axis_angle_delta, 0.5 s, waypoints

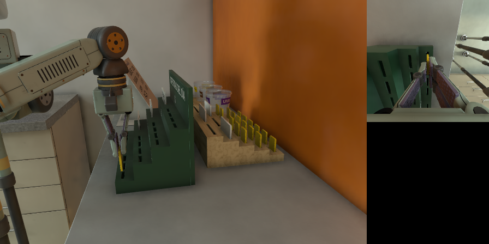R 410 -271 108, 0 0 -100, -95 32 0, 4. Base. Camera 268 -890 359, 44 85 -30, 88 -47 -4

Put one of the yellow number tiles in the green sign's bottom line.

position: 0.1 0.0 -0.9; rotation: -0.93 -0.23 0.28 0.1; gripper: 0.0
base: 0.0 0.0 0.0
